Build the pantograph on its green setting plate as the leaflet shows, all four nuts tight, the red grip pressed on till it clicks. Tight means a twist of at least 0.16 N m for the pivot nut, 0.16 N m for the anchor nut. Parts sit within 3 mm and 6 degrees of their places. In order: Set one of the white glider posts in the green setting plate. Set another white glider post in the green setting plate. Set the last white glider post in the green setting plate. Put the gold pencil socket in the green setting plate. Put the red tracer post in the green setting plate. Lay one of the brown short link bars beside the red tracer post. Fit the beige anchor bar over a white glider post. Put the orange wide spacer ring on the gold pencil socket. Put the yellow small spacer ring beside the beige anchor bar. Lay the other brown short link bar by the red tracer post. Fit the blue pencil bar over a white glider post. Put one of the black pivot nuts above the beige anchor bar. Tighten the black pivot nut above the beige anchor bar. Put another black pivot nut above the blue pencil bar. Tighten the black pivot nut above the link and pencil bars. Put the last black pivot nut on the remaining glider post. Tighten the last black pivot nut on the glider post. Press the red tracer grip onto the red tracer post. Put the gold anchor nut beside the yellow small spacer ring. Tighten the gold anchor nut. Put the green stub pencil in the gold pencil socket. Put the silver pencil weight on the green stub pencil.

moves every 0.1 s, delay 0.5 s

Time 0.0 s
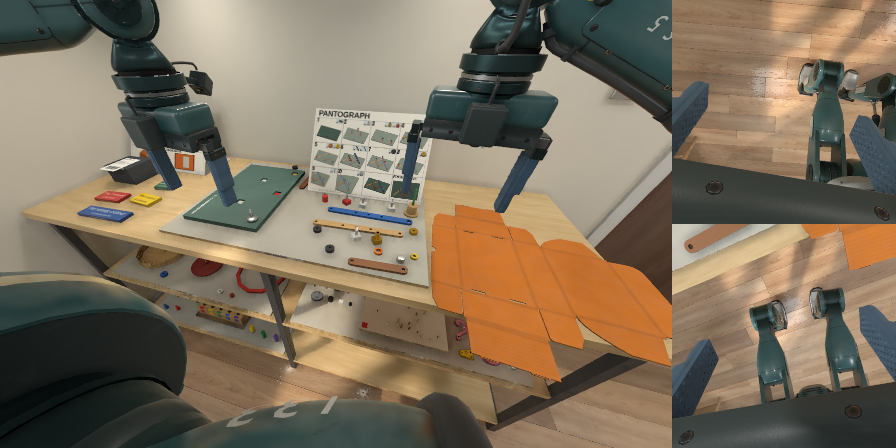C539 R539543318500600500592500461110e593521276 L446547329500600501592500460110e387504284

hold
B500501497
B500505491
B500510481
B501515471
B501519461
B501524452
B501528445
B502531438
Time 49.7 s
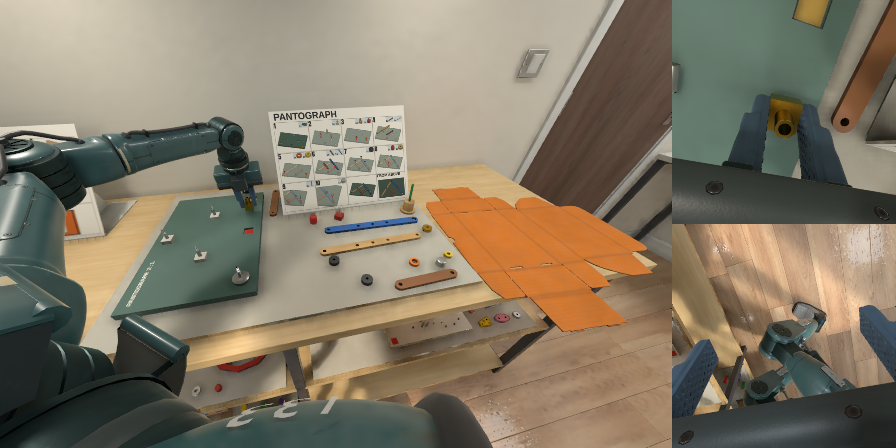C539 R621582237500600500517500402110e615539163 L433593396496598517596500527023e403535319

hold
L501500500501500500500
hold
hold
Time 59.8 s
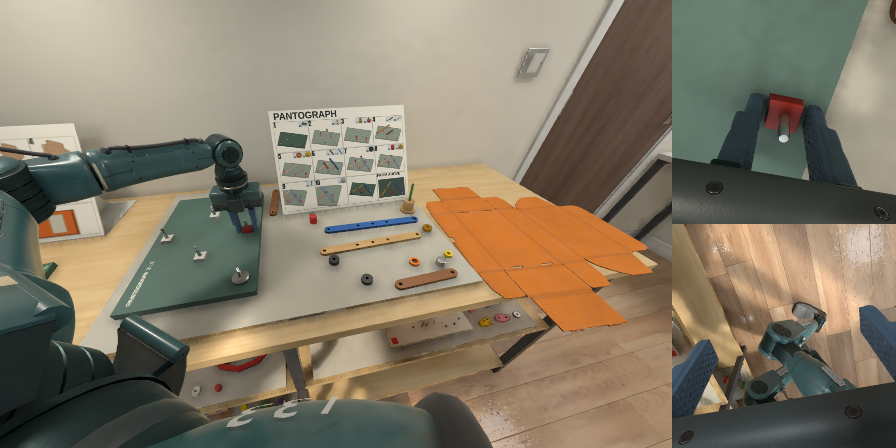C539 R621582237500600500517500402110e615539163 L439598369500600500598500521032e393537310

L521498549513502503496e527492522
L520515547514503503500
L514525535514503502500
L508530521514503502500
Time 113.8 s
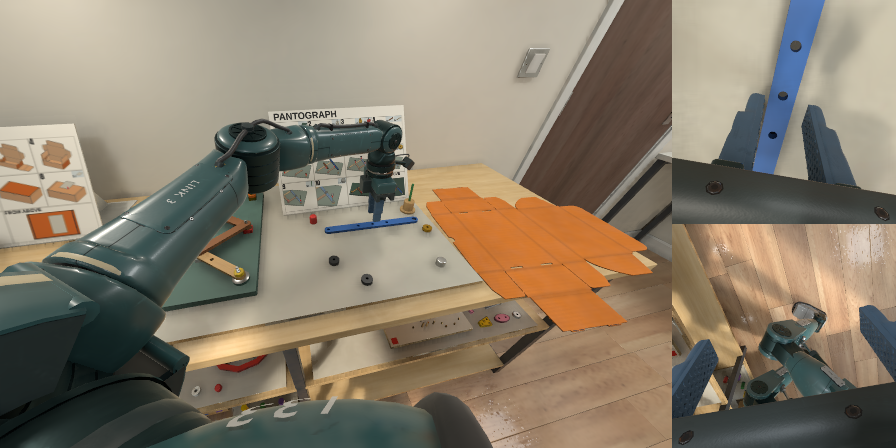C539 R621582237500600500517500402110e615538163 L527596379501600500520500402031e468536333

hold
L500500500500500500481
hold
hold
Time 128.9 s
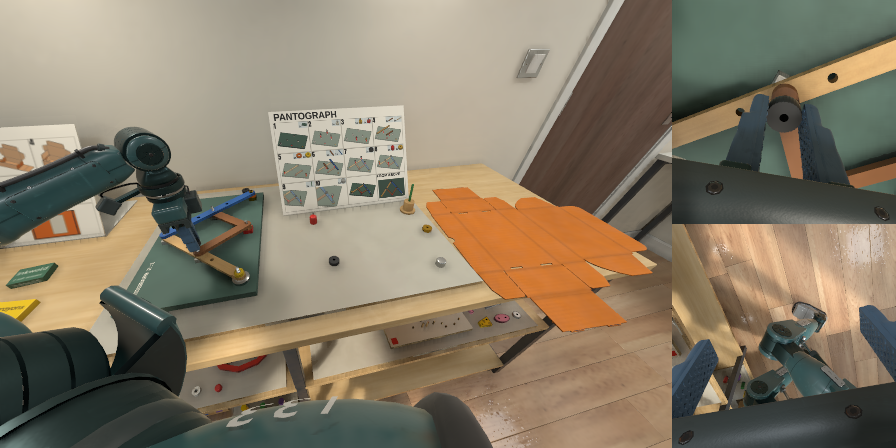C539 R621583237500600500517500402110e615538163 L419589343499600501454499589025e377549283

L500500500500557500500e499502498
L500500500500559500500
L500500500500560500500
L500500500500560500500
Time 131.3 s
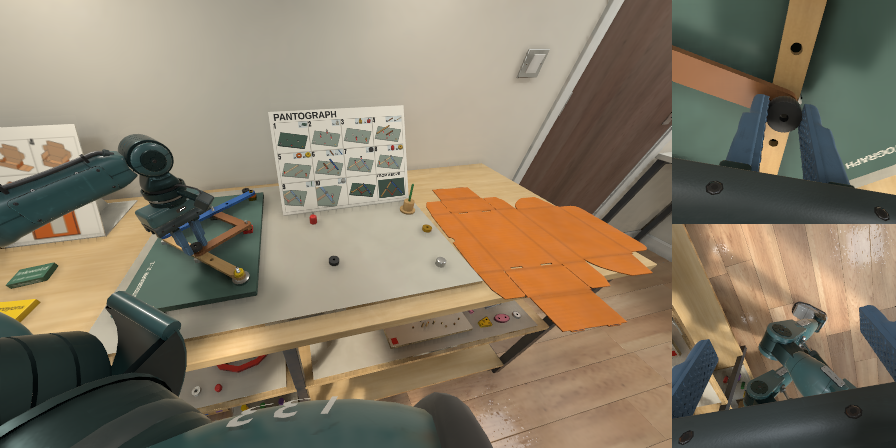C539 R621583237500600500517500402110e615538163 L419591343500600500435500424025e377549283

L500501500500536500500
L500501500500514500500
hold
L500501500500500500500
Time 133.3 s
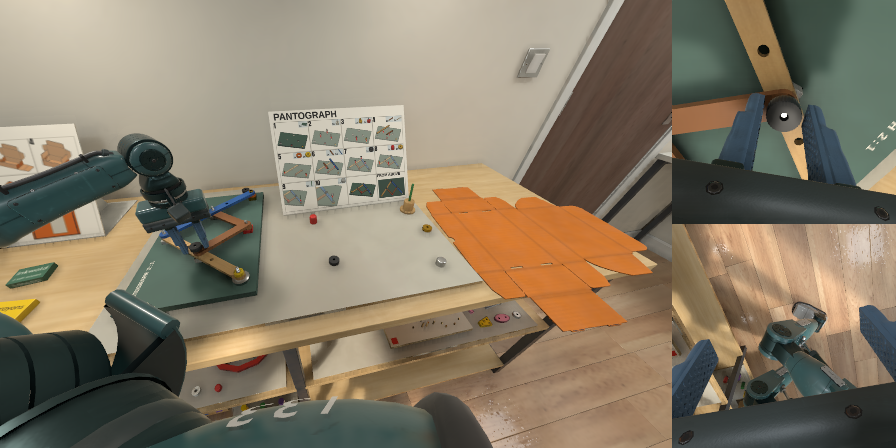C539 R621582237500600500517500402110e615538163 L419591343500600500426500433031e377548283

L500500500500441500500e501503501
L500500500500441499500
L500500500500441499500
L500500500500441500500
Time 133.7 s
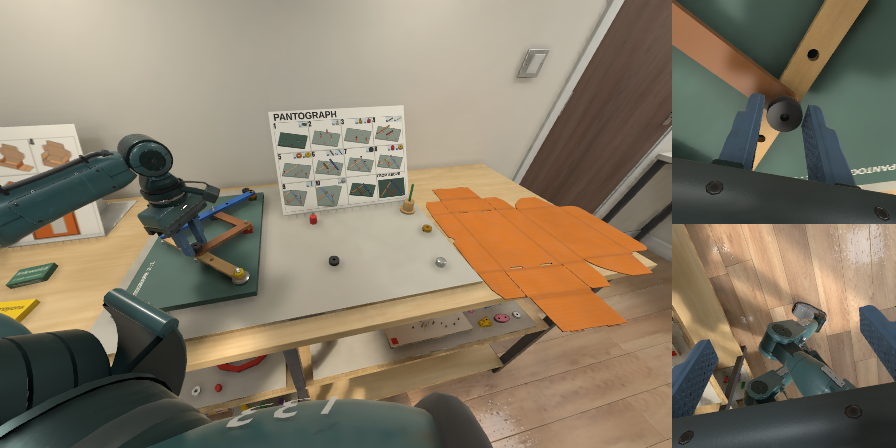C539 R621583237500600500518500402110e615538163 L419591343500600501502501400031e377549282

L500500500500441500500
L500500500500441500500e501502501
L500500500500441500500
L500500501500441500500
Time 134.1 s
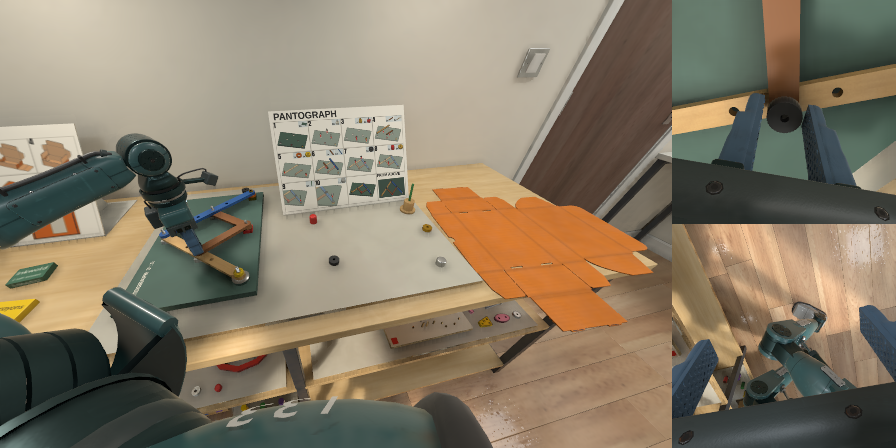C539 R621582237500600500517500402110e615538163 L419591343501600501576500435031e376549282

L500500500500441499500
L499500500500441499500e500502499
L499500499500445500484
L500500500500464500500
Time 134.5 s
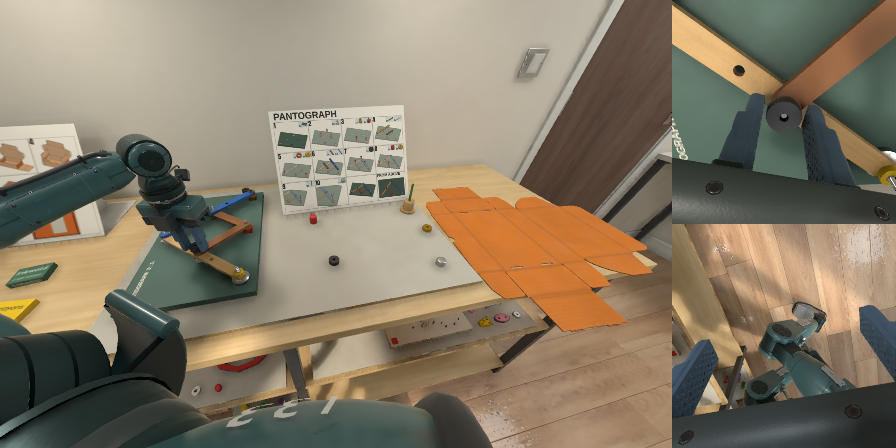C539 R621582237500600500517500402110e615538163 L419591343500600502599500515031e377549282

L501500500500486500500
hold
L500500500500504500500
L500500500500524500500
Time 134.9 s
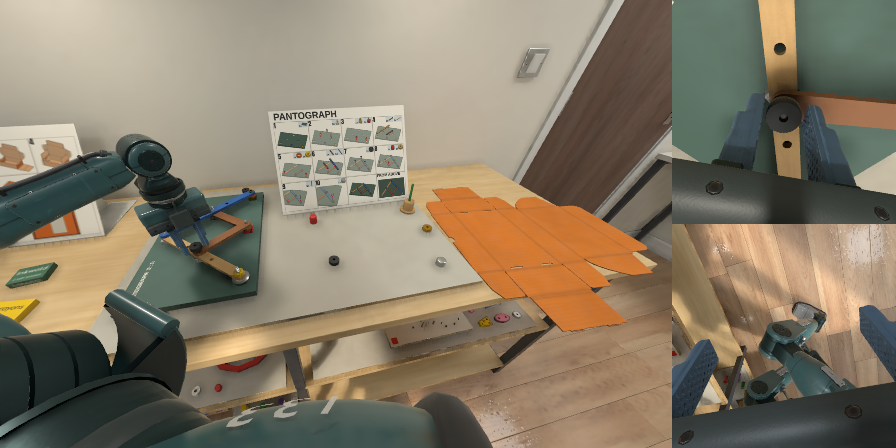C539 R621582237500600500517500402110e615538163 L419591343500600502555499583030e376549282

L500500500500545500500e500503499
L501500500500557500500
L501500500500559500500
L500500500500559500500
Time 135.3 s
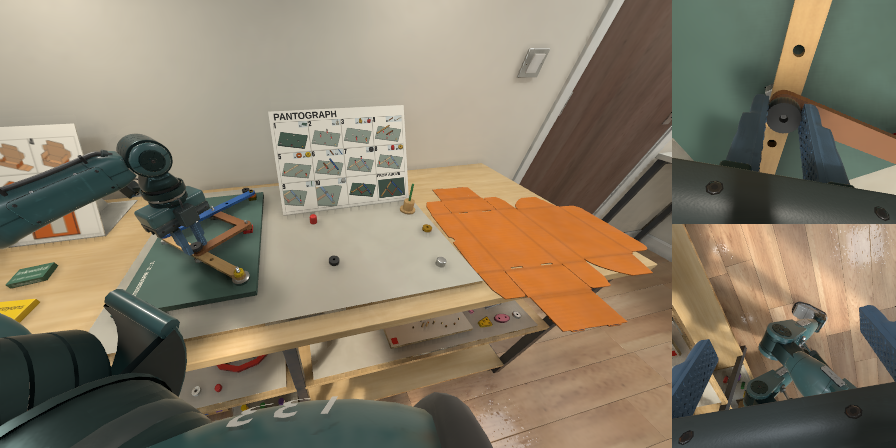C539 R621582237500600500517500402110e615538163 L419591343500600501546499589025e376549282

L500500500500559500500e500500500
L500500500500559500500
L500500500500559500500
L500500500500559500500e501502501
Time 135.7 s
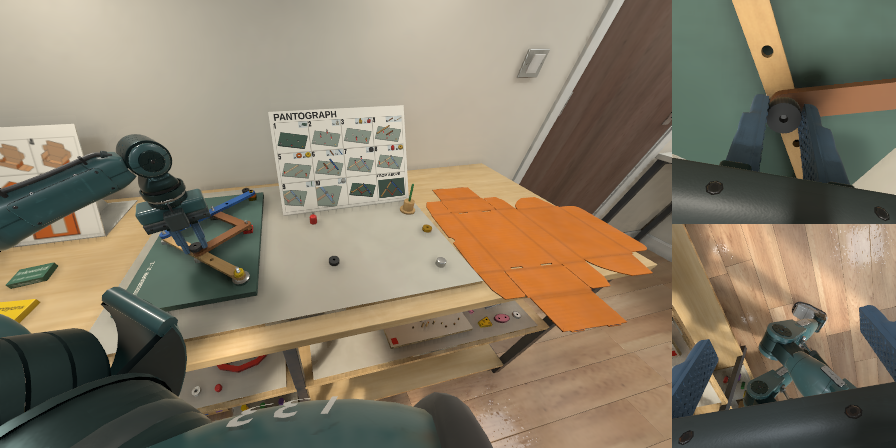C539 R621583237500600500517500402110e615538163 L419591344500600502594499535025e377549282

L500500499500559501500
L500500499500559501500
L500500500500559501500
L499500500500559500500e500501500
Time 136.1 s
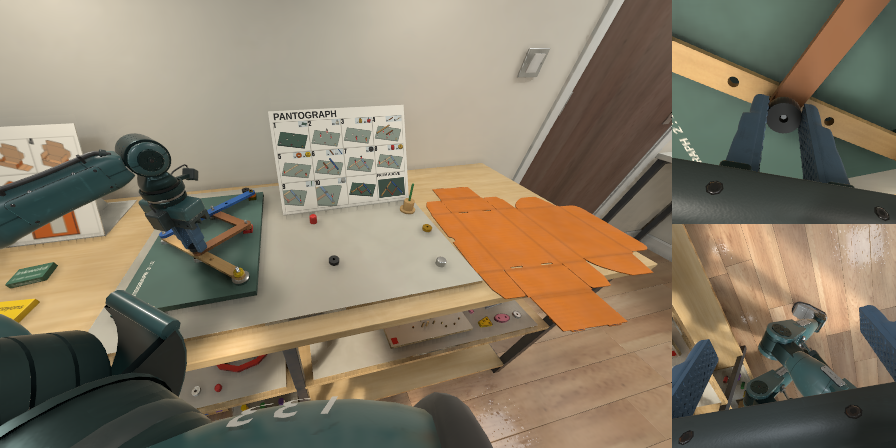C539 R620582237500600500517500402110e615538163 L419591344501600501588499453025e376548282

L499500500500559500500
L499500500500559500500
L500501500500559501500
L499501500501559501500e500503499
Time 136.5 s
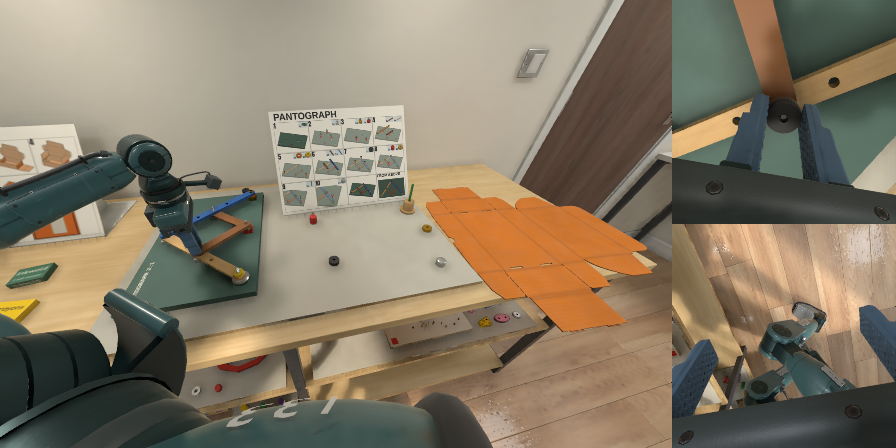C539 R621583237500600500517500402110e615538163 L419591343501600500522500403025e376549282

L499500500501560500500
L499500500500560500500
L500501501500559500500
L500501501500559500500
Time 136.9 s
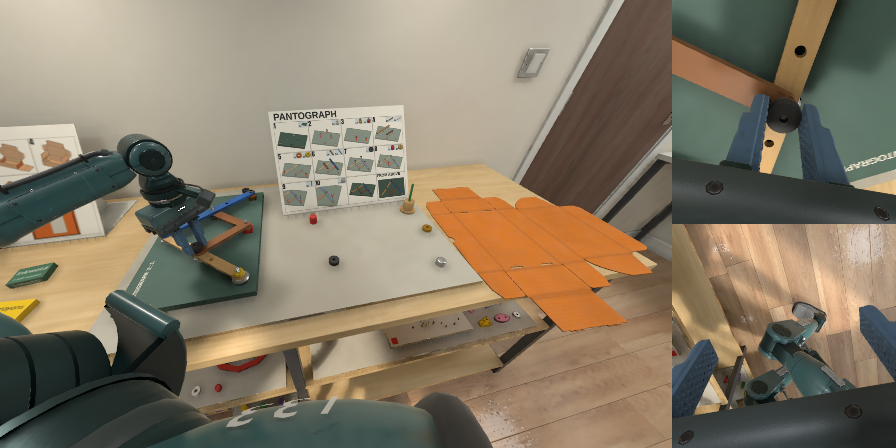C539 R620582237500600500517500402110e615538163 L419591343501600499442500419025e377548283

L500500501501555500500e500503499
L500500500501535500500
L500500501501514500500
hold
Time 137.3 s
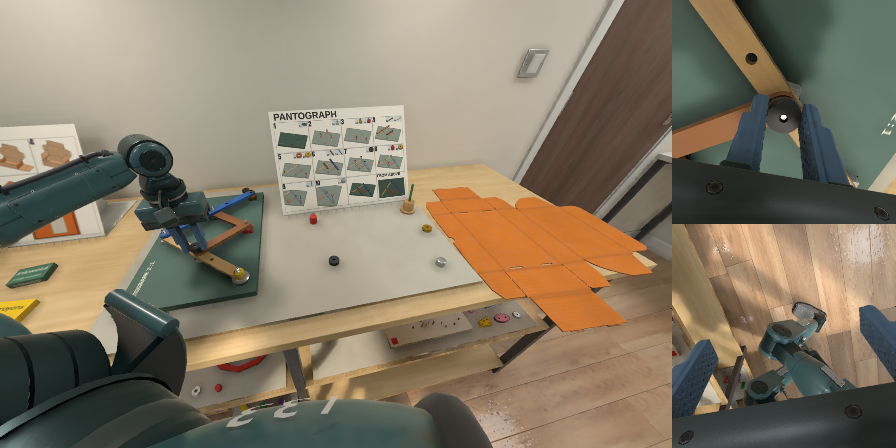C539 R621583237500600500517500402110e615538163 L419592343500600500400500491025e377548283

L500500501500500500500
hold
hold
L500500500501500500514
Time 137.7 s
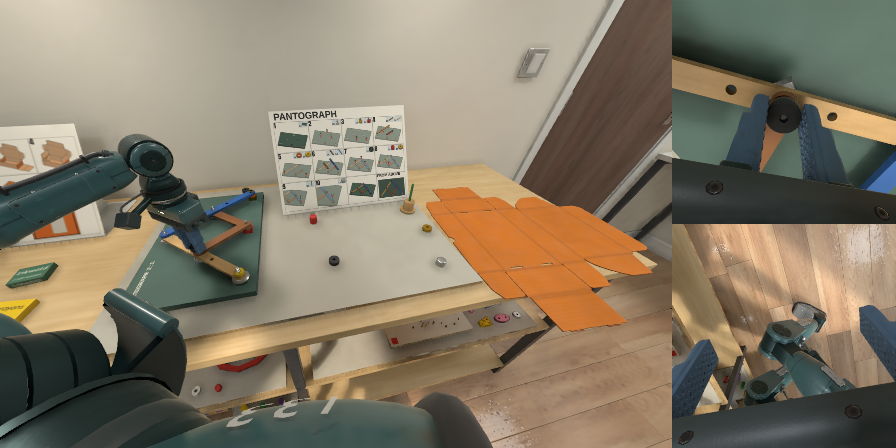C539 R621582237500600500517500402110e615538163 L419591343499600500410499543025e377549283

L500500500501500500506
L500500500500500500500
hold
L500501500500496500500
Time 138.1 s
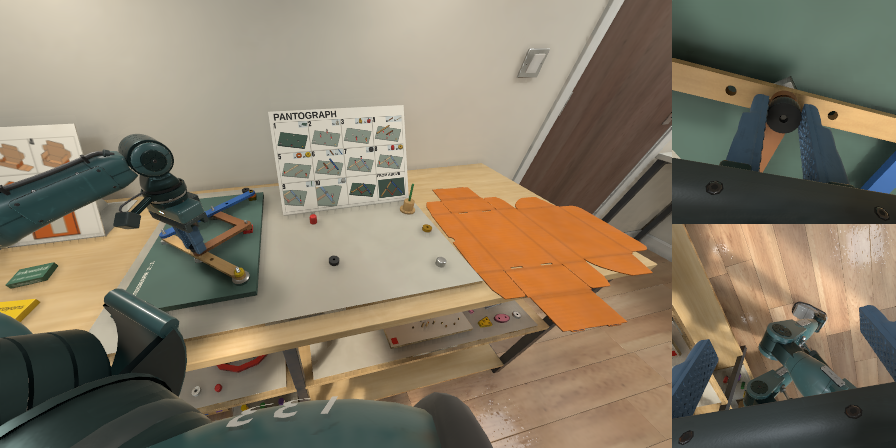C539 R621582237500600500517500402110e615538163 L419591343500600500410500543025e377549283

L500500500500476500500
L500499500500455500500
L500499500500443500500
L500500500500441500500e501502501
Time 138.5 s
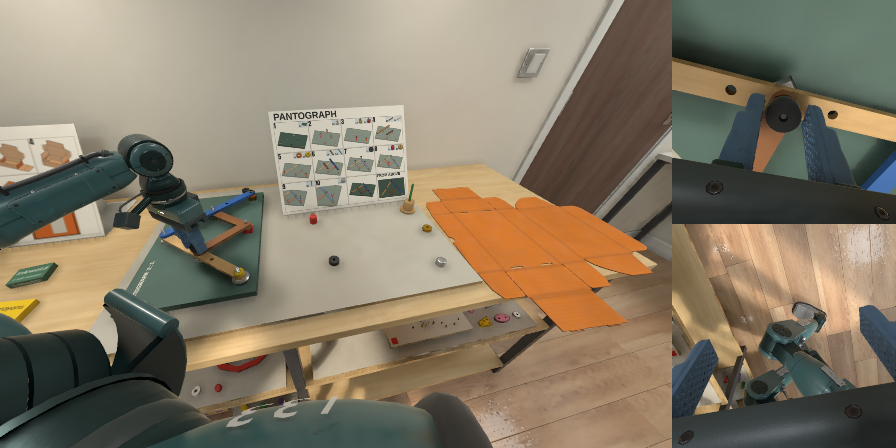C539 R621582237500600500517500402110e615538163 L419591343500600500410499543031e377549283

L500500500500440500500
L500500501500440500500
L500501500500441500500
L501500500500441500500e501502501
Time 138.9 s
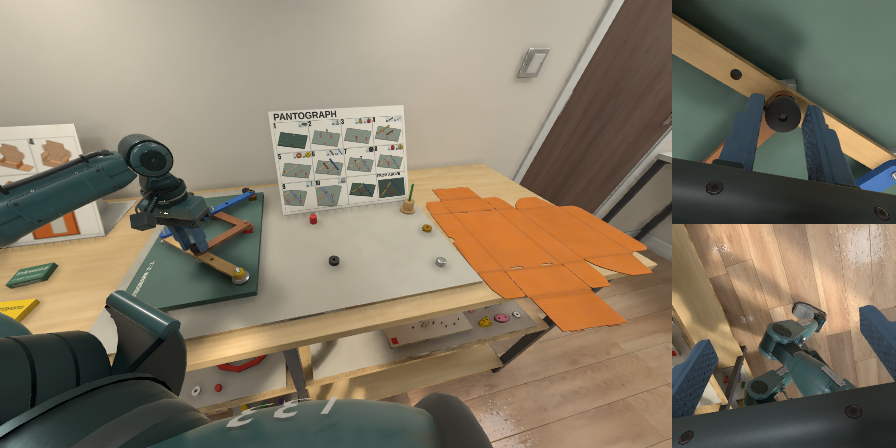C539 R621582237500600500517500402110e615538163 L419591343500600500400500490031e377548282

L500500500500441500500
L500500501500440500500
L500500500500440500500
L500500500500441500500e500503499
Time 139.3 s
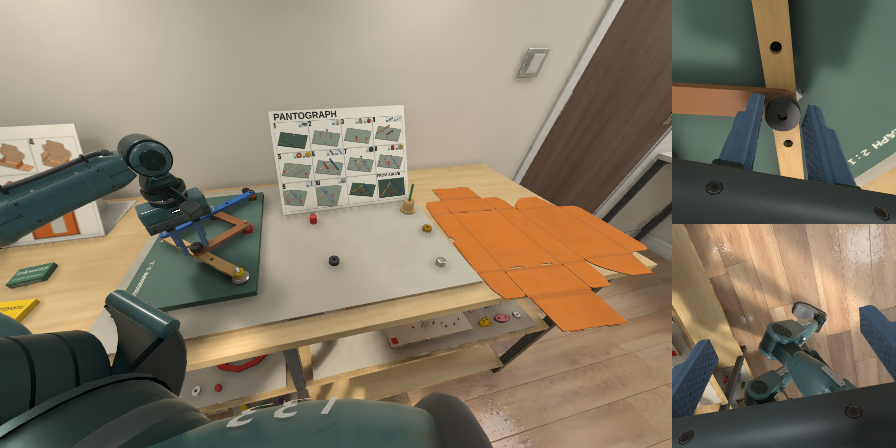C539 R621582237500600500517500402110e615538163 L419591343500600500443500418031e377548282

L500500500500441499500
L500500500500440499500
L500500500500440500500
L500499500500441500500
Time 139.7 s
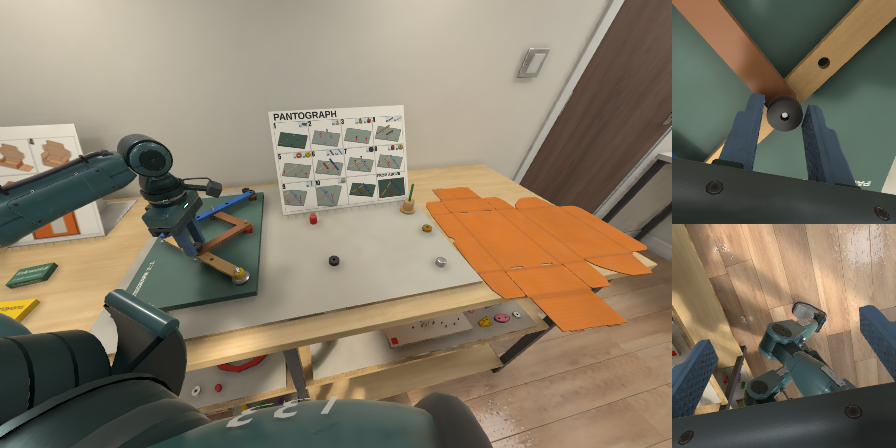C539 R621582237500600500517500402110e615538163 L419591344500600501525500403031e377548282

L500500500500441500500e501503501
L499500500500440500500
L500500500500440500500
L500500500500441499500
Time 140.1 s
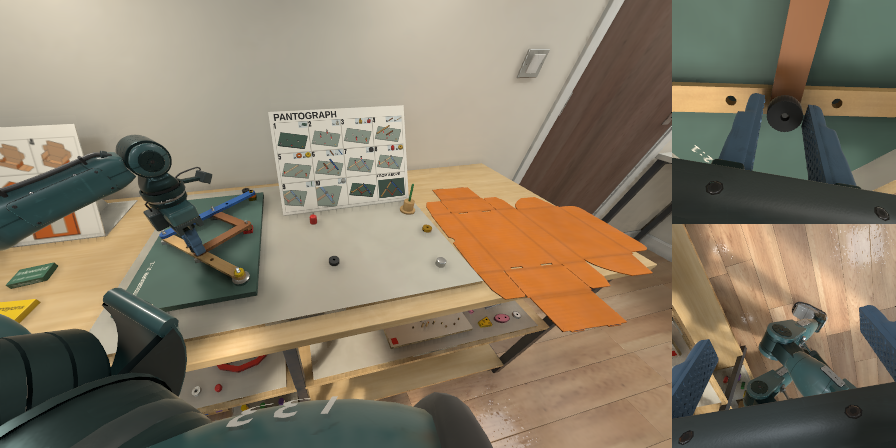C539 R621583237500600500517500402110e615538163 L419592343501600501590500455031e376549282

L500500500500441499500
L499500500500444500484e501503501
L500500500500464500500
hold
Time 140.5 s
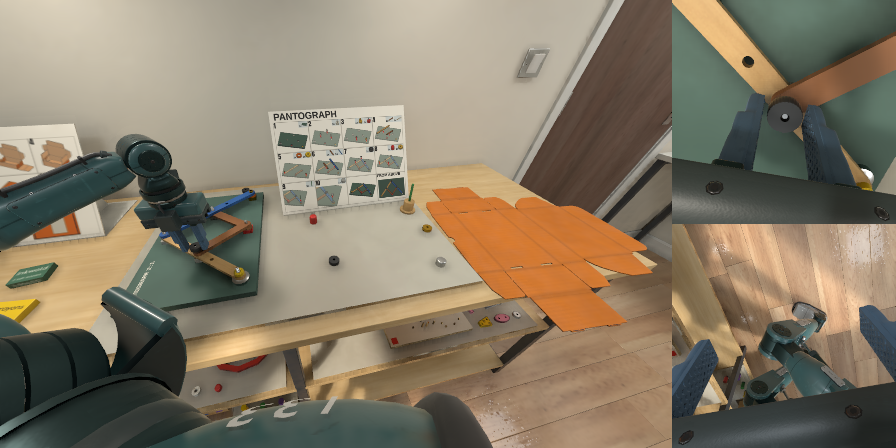C539 R621582237500600500517500402110e615538163 L419591343500600502592499539031e376549282

L500500500500498500500
L500500500500504500500
L500500500500524500500
L500500500500546500500
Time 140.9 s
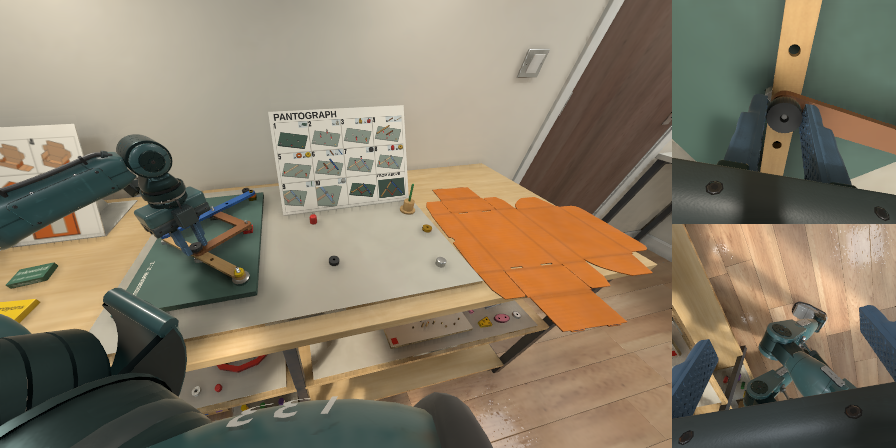C539 R621583237500600500517500402110e615538163 L419591343500600501543499590025e377550282

L501500500500557500500
L501500500500559500500e500500500
L500500500500560500500
L500500500500560500500
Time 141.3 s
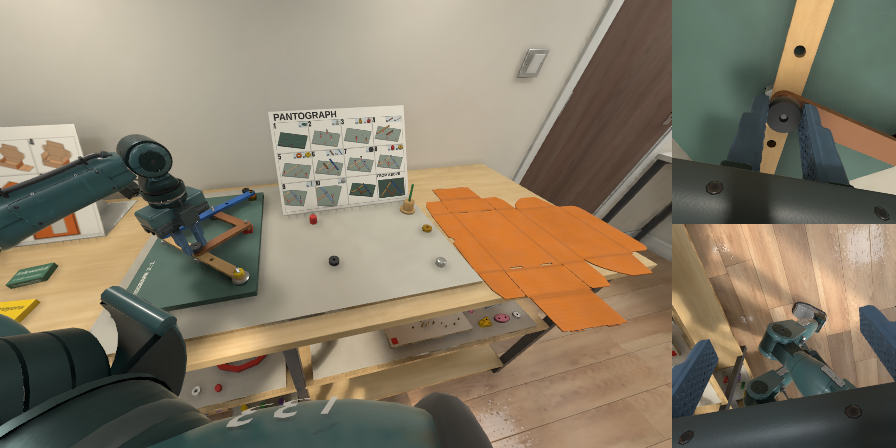C539 R621583237500600500517500402110e615538163 L419591343500600501553499585024e377550282

L500500500500559500500e500500500
L500500500500559500500
L500500500500559501500
L500500500500560501500e501501502
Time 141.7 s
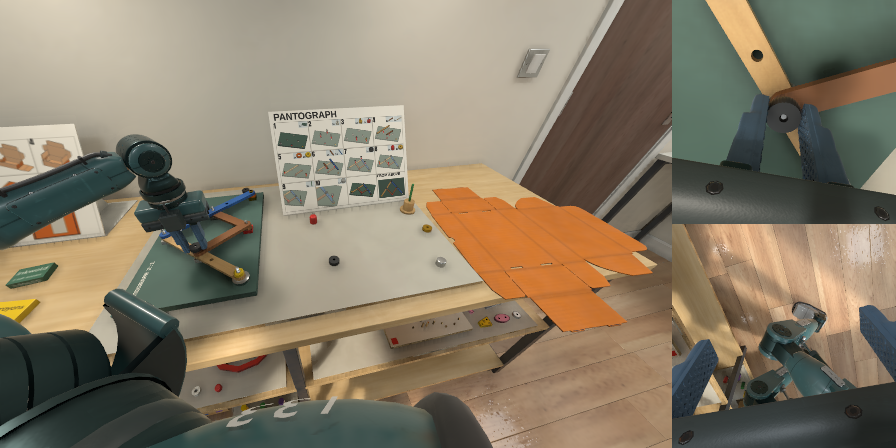C539 R621583237500600500517500402110e615538163 L419591343501600502599499517024e376549282

L500500500500560501500
L499500500500559500500
L499500500500559500500
L499500500500560500500
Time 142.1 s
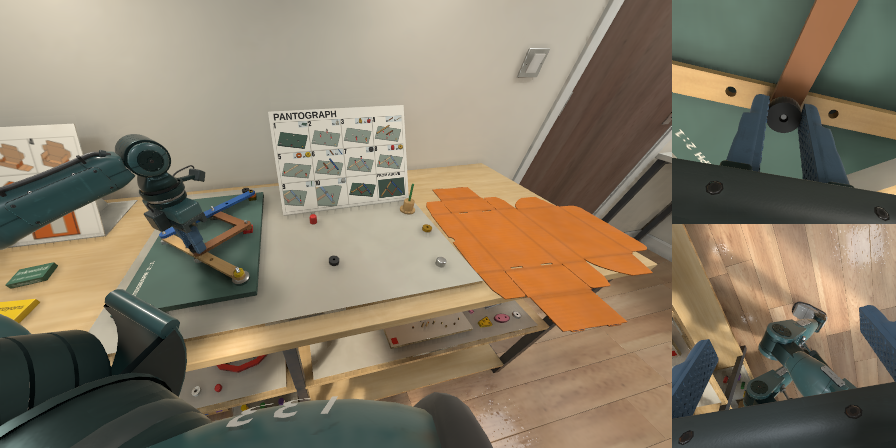C539 R621582237500600500517500402110e615538163 L419591344501600501578500437024e376549282

L499500500501560501500e501502501
L499501500501560501500
L499501500501559500500
L500500500500559500500
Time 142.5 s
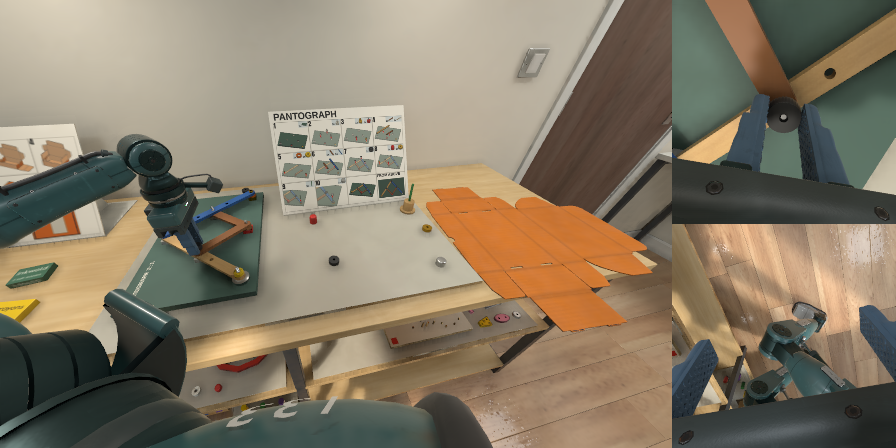C539 R620582237500600500517500402110e615538163 L419591343501600500503500400024e376549282

L500500500500560500500e500501500
L500500500500560500500
L500500500501559500500
L500501501501556500500
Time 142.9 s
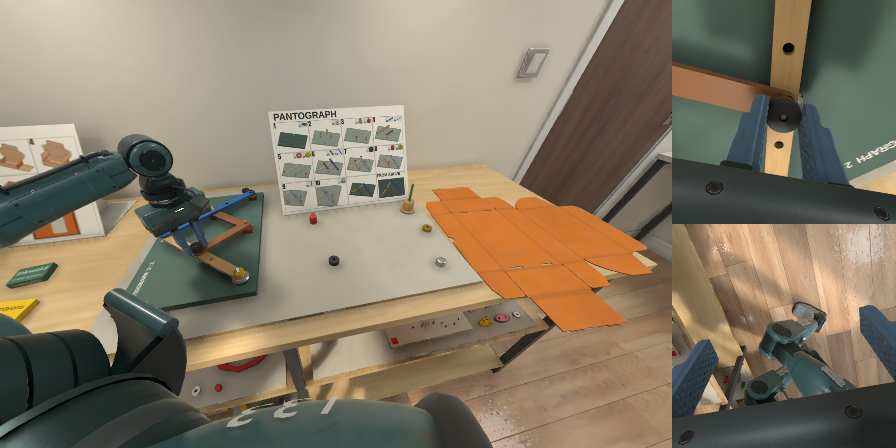C539 R620582237500600500517500402110e615538163 L419592343501600500426500433024e376549283

L500501501500536500500
L500500501500514500500
hold
hold
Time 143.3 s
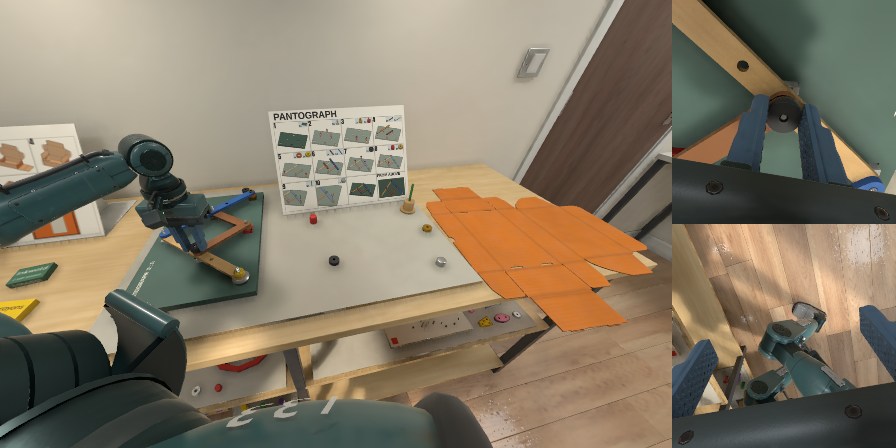C539 R621582237500600500517500402110e615538163 L419591343500600500401500512024e377548283

L500500501501500500515
L500500501501500500507
hold
hold
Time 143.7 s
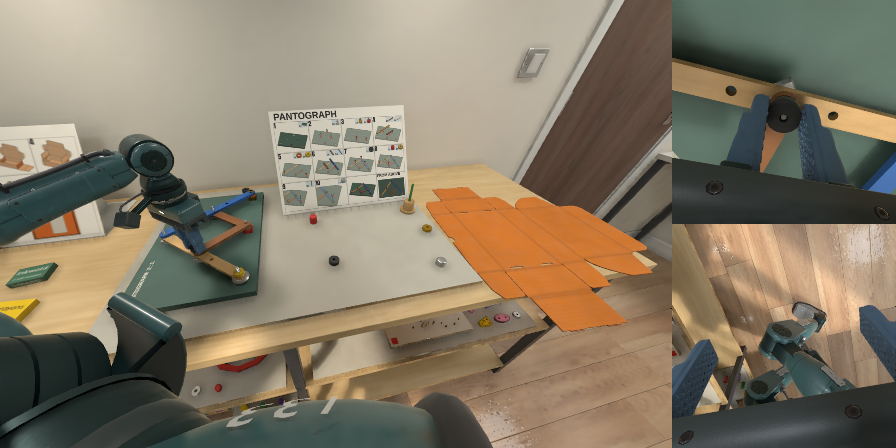C539 R621582237500600500517500402110e615538163 L419591343499600500410500543024e377548283

L500500499500496500500
L500500499500476500500e500504499
L500500500499455500500
L500500501500444500500
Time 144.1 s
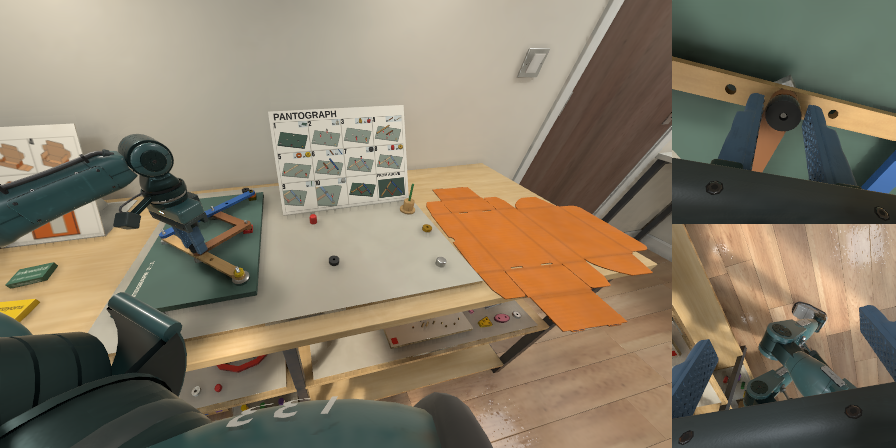C539 R621582237500600500517500402110e615538163 L419591343500600501410499543031e376548282

L500500500500442500500
L500500499500442500500e500503499
L500500500500441500500
L500500501500441500500
L500500500500442500500
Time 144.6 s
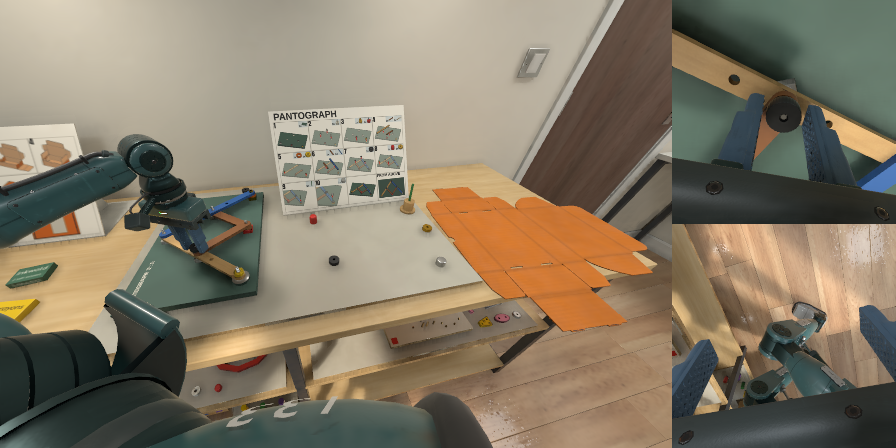C539 R621582237500600500517500402110e615538163 L419591343500600500400500501031e377548283

L500500500500442500500e500502499
L500500500500441500500
L500500500500441500500
L500500500500442500500
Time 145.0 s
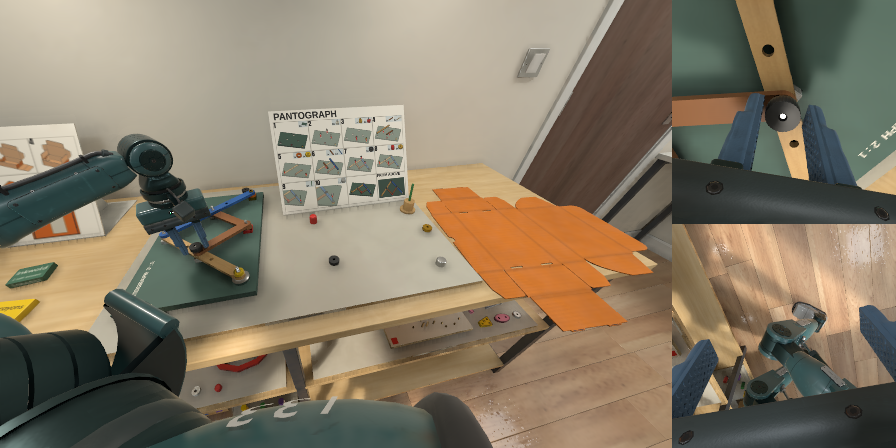C539 R621582237500600500517500402110e615538163 L419591343500600500433500426031e377548282

L500500500500442500500e500504499
L500500500500441499500
L500500501500441499500
L500500500500442500500
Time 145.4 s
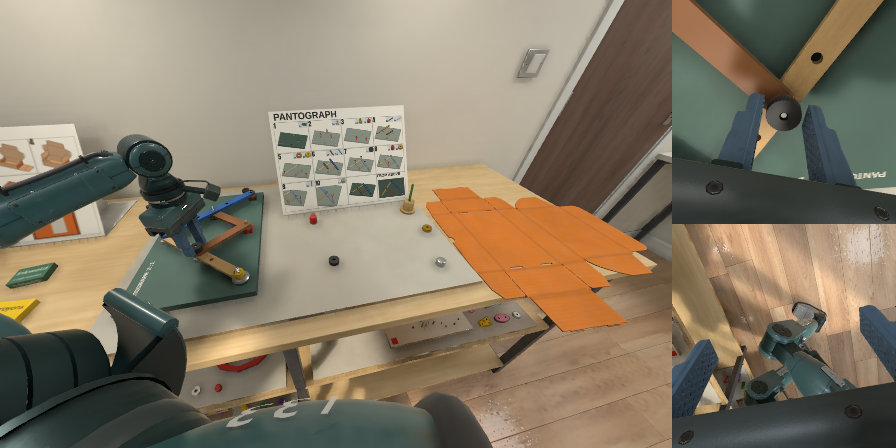C539 R621582237500600500517500402110e615538163 L419592343500600501511500401031e377549282

L500500500500442500500
L500500500500441500500e501503501
L500500500500441500500
L500500500500442500500
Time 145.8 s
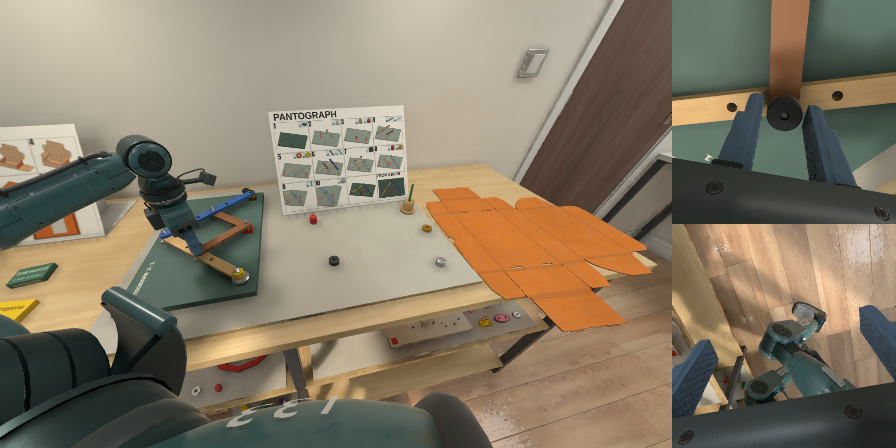C539 R621583237500600500517500402110e615538163 L419592343501600501582500442031e376550282

L500500500500442499500
L500500500500441499500
L500500500500441500500e500502500
L500500500500445500484
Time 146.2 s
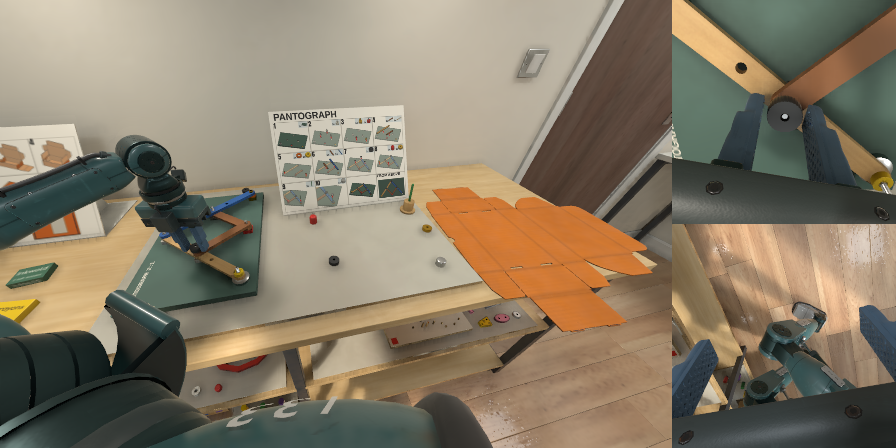C539 R621583237500600500517500402110e615538163 L419592343500600502597499523031e377550282

L500500500500465500500
hold
L500500500500498500500
L500500500500504500500
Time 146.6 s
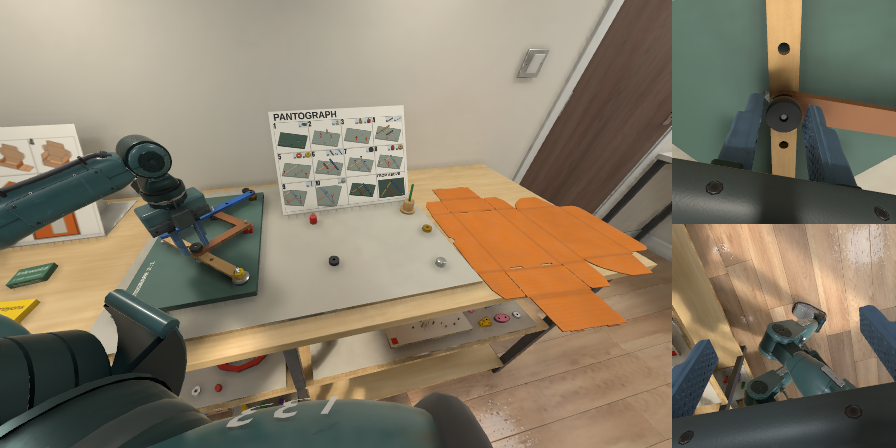C539 R621583237500600500517500402110e615538163 L419592343500600501548499588031e376549282

L500500500500524500500
L500500500500546500500
L500500500500558500500e500503499
L500500500500560500500
